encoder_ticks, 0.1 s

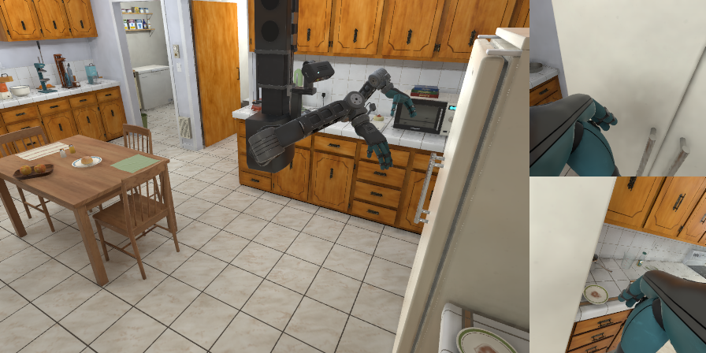R joints 140 58 -109 110 -102 97 -84, 527 -316 1370, 24 7 -97, 65 -76 10, 96, tips 15 -12 123, 21 106 124, 4 106 125, -13 107 122. L joints 89 50 -46 102 68 -95 86, 581 231 1403, 27 -53 -81, -85 -52 5, 96, tips 15 12 123, 21 -106 124, 4 -106 125, -13 -107 122. Torso joints 502. Base. Camera 572 -1420 1824, -36 81 -45, 91 41 0
3642,2710,813,3298,882,3157,1091,96,15,-12,123,21,106,124,4,106,125,-13,107,122,3064,2618,1530,3208,2818,963,3024,96,15,12,123,21,-106,124,4,-106,125,-13,-107,122,502,0,0,2048

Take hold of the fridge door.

3619,2713,823,3302,901,3130,1145,92,15,-3,124,21,97,125,4,97,125,-13,98,122,3037,2638,1533,3237,2811,982,3038,96,15,8,124,21,-101,125,4,-101,125,-13,-102,122,502,0,0,2048
